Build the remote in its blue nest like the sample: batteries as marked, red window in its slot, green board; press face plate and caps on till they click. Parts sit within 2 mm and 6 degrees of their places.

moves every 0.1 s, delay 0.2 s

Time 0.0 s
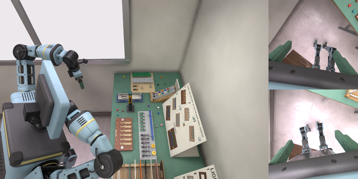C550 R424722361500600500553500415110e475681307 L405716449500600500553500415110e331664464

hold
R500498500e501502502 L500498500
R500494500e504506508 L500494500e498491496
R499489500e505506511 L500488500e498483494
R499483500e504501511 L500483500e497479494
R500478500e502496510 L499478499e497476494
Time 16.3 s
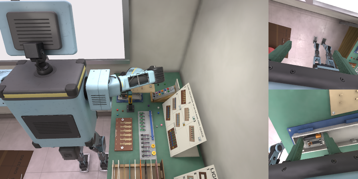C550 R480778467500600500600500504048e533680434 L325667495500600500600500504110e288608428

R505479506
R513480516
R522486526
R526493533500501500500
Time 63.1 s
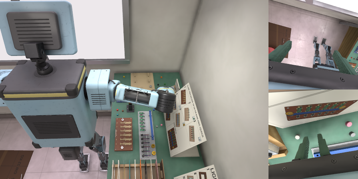C550 R548775429500600500503500400024e538666375 L325667495500600500600500504110e288608428

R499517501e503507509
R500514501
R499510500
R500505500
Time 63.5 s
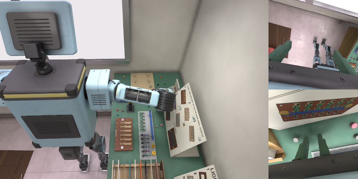C550 R548782429500600500503500400024e540669380 L325668495500600500600500504110e288608428

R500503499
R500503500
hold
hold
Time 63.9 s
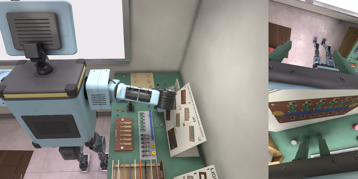C550 R547783429500600500503500400024e540669381 L325667494500600500600500504110e288608428

hold
R500498500
R500494500
R501489500
R501485499
R501484500
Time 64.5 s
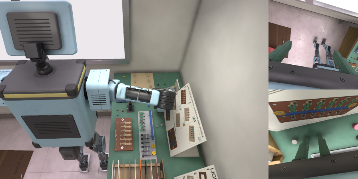C550 R548780429500600500503500400024e539668379 L325667495500600500600500504110e288608428

R501486500
R501492500
hold
hold
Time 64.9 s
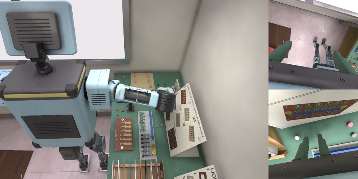C550 R548775429501600500503500400024e538666375 L325667495500600500600500504110e288608428

hold
R500490500
R500483502e496498489
R500490512
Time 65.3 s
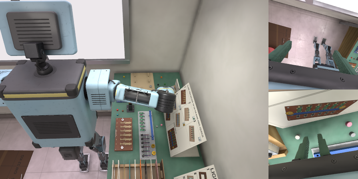C550 R548773429500600500503500400024e538666374 L325668495500600500600500504110e288608428

R501502523
R501508527
R501509523
R501507515
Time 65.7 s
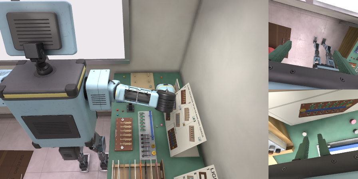C550 R548772437500600500503500400024e540668380 L325667495500600500600500504110e288608428

R500506508
R500504503
hold
hold
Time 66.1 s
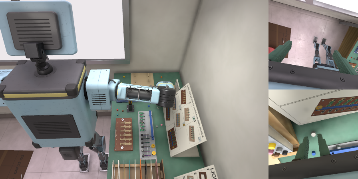C550 R549775441500600500503500400024e541669385 L325667494500600500600500504110e288608428

R500507500
R500515499
R500517499
R500514500
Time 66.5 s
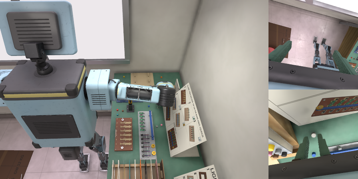C550 R549778441500600500503500400024e541670387 L325667494500600500600500504110e288608428

R500509500
R499505500
R499503500
R500503500
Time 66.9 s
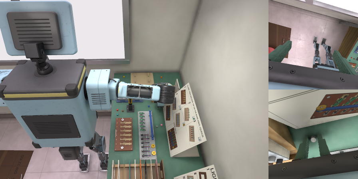C550 R548782441500600500503500400024e541671391 L325667495500600500600500504110e288608428

hold
hold
R500501500500500501476
hold
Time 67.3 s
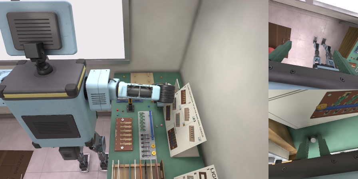C550 R548783441500600500503500400024e541671391 L325667495500600500600500504110e288608428

hold
hold
R501500500
R501494500
R500486500e498499485
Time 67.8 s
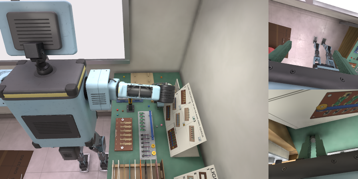C550 R548783441499600500503500400012e541671391 L325668495500600500600500504110e288608428

R496473503
R490465508
R479468517
R468477527
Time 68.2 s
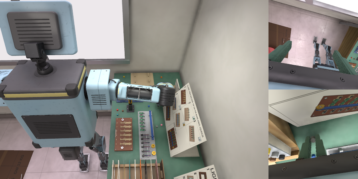C550 R547772443500600500503500400012e540669384 L325667494500600500600500504110e287608428

R462487533
R459495535
R457500533
R455501530
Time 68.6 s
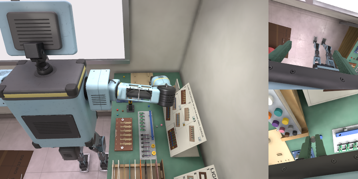C550 R533766454500600500503500400012e541670392 L325668495500600500600500504110e287608428

R453500521
R449500512
R452501501
R458503494
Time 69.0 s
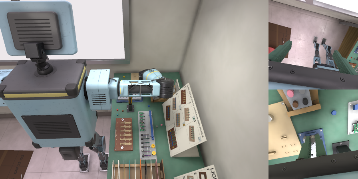C550 R513766464500600499503499400012e541673406 L325667495500600500600500504110e287608428

R471505493
R483507495
R492505498
hold
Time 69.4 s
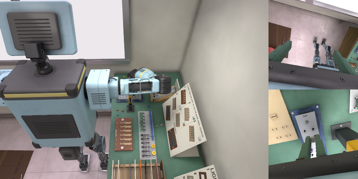C550 R497768462500600500503500400012e541675412 L325667495500600500600500504110e287608428

hold
hold
R500507500
R500512501
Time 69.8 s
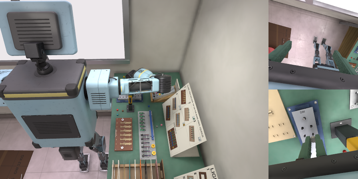C550 R497768462500600500503500400012e540675413 L325667495500600500600500504110e287608428

R500512501e499500507
R500509500e499499506
R500506500501500500500
R500507499
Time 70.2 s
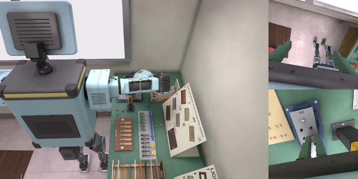C550 R497773463500600500503500400012e540676416 L325667495500600500600500504110e288608428

R500505501
R500506500
R500506500
R500507500
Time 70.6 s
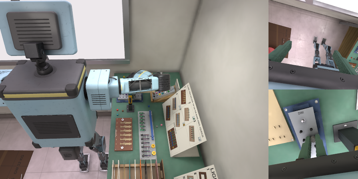C550 R497775463500600500503500400012e540677417 L325667494500600500600500504110e288608428

R500504500
R500502500
R500501500
hold
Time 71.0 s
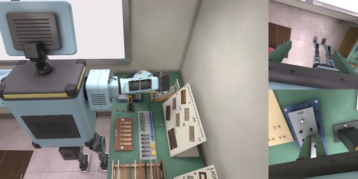C550 R497775463500600500503500400012e540677417 L325668495500600500600500504110e288608428

hold
hold
R500501500500500500511
hold
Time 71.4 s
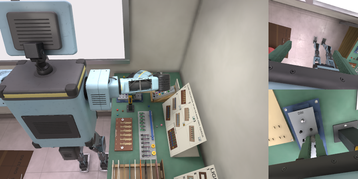C550 R497775463500600500503500400012e540677417 L325667494500600500600500504110e288608428

hold
hold
R500499500
R500491500
R503482501
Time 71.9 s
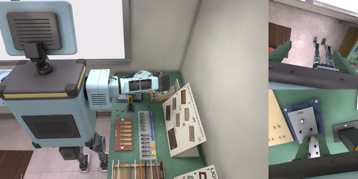C550 R496775463500600500503500400023e539677417 L325667495500600500600500504110e288608428

R519484506
R536490509
R544496499
R546499486
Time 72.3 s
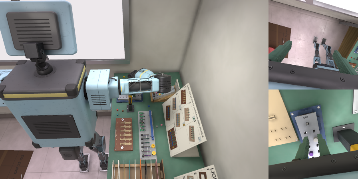C550 R504769465500600500503500400023e541674411 L325667494500600500600500504110e288608428

R543501472
R536502463
R529506462e498492462
R525510467e497496471
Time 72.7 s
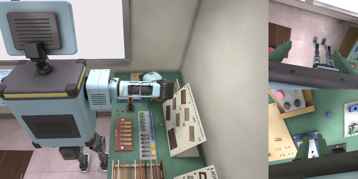C550 R523769455500600500503500400023e542671395 L325667494500600500600500504110e288608428

R516512480
R508513489
R502507497
R500503499
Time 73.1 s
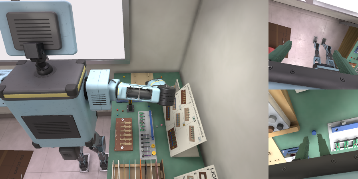C550 R530774445499600500503500400023e541669388 L325667495500600500600500504110e288608428

hold
hold
R500507501
R499515501
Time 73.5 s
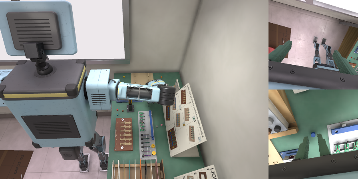C550 R530775444500600500503500400023e541670388 L325667494500600500600500504110e288608428

R499517500
R500514500
R500509500
R499505500
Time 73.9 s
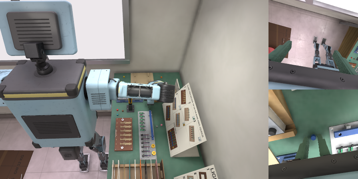C550 R530782445500600500503500400023e542671393 L325668495500600500600500504110e288608428

R500503499
R500503500
hold
hold
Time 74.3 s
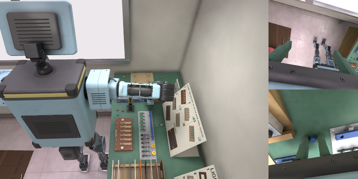C550 R530783444500600500503500400024e542671394 L325667494500600500600500504110e288608428

R500501501500500500476
hold
hold
R500501500
R500497500
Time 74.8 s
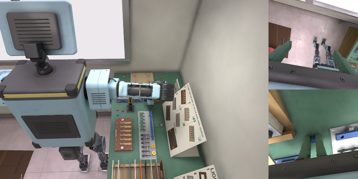C550 R530783445500600500503500400013e542671395 L325668495500600500600500504110e288608428

R500491500
R498481501
R496471503
R488468509
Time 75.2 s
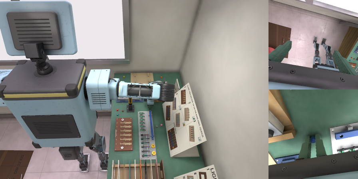C550 R530780445500600500503500400013e541670391 L325667495500600500600500504110e288608428

R477471517e500501499
R468480524e502506514
R464490528e503507528
R462497529e502508538
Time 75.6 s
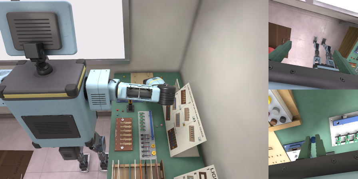C550 R523767450500600500503500400013e541670391 L325667494500600500600500504110e288608428

R461500529
R463501527
R468502524
R476505517
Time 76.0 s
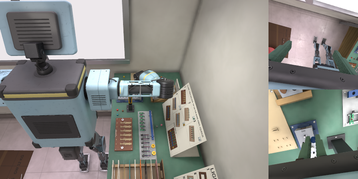C550 R504766464500600500503500400013e541674408 L325667495500600500600500504110e288608428

R485506511
R492505506
R497503502
hold
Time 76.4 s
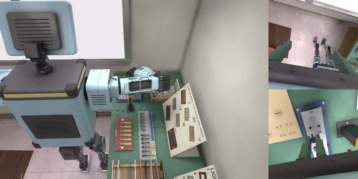C550 R497768469500600500503500400013e539676418 L325667495500600500600500504110e288608428

hold
R500506500
R500512500
R500512500
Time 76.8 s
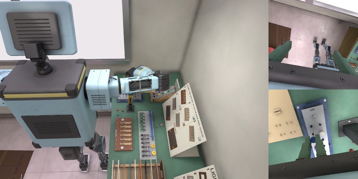C550 R497769469500600500503500400013e539676419 L325667494500600500600500504110e288608428

R501508500
R500507500
R500506500
R500506500
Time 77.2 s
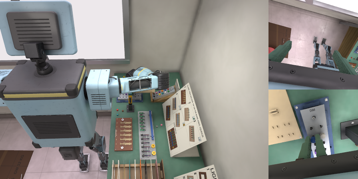C550 R497774469500600500503500400013e538677420 L325667495500600500600500504110e288608428

R500506500
R500506500
R500506500
R500503500
